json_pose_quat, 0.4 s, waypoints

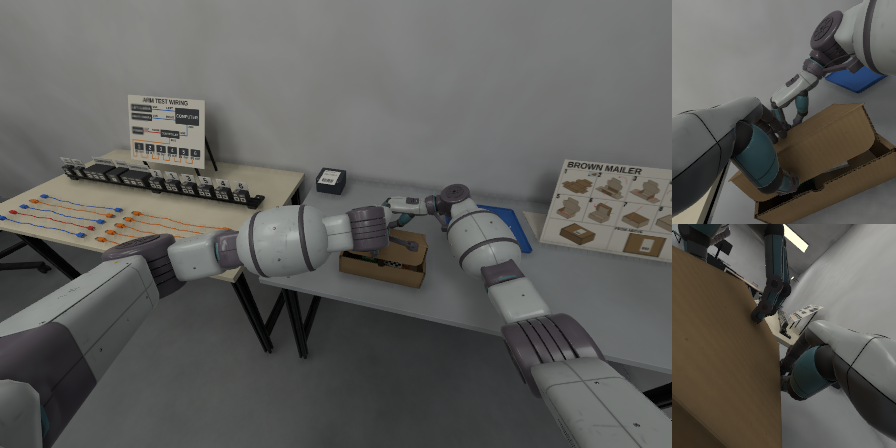R 876 11 70, 4 47 -88, 8 88 47, 0, tips 20 49 152, 30 64 155, 6 63 154. L 738 22 135, 25 0 -97, -97 1 -25, 67, tips 21 -13 153, 30 -100 155, 6 -101 155. Base. Camera 204 20 654, 73 18 -66, 24 -97 0
{"right": {"position": [0.876, 0.011, 0.070], "rotation": [0.009, 0.043, 0.969, 0.242], "gripper": 0.000, "thumb": [0.020, 0.049, 0.152], "index": [0.030, 0.064, 0.155], "middle": [0.006, 0.063, 0.154]}, "left": {"position": [0.738, 0.022, 0.135], "rotation": [0.089, -0.697, 0.706, -0.088], "gripper": 0.067, "thumb": [0.021, -0.013, 0.153], "index": [0.030, -0.100, 0.155], "middle": [0.006, -0.101, 0.155]}, "base": [0.000, 0.000, 0.000]}

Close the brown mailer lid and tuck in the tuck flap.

{"right": {"position": [0.875, 0.010, 0.070], "thumb": [0.021, 0.050, 0.152], "index": [0.030, 0.063, 0.154]}, "left": {"position": [0.745, 0.022, 0.115], "rotation": [0.063, -0.700, 0.709, -0.061], "gripper": 0.055, "thumb": [0.021, -0.016, 0.154], "index": [0.030, -0.103, 0.155], "middle": [0.006, -0.104, 0.154]}}
